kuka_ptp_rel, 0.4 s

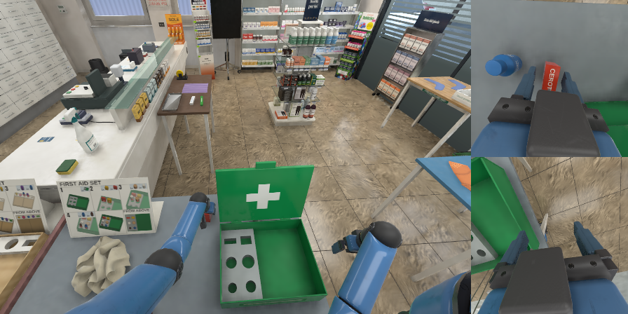R joints 44 0 114 6 -105 -32, 363 -461 976, 17 -3 -98, -17 -98 0, 94. L joints -12 31 43 0 -54 1, 659 96 840, 34 -7 -94, -19 -98 1, 54. Torso joints 800. Base. Camera 113 -7 1732, 73 -6 -68, -8 -100 0

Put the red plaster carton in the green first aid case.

R: PTP_REL {A1 0.03, A2 -0.05, A3 0.09, A4 0.01, A5 -0.02, A6 -0.02}
L: PTP_REL {A1 0.00, A2 -0.17, A3 0.38, A4 -0.01, A5 -0.20, A6 0.00}
L: GRIP(16.3)
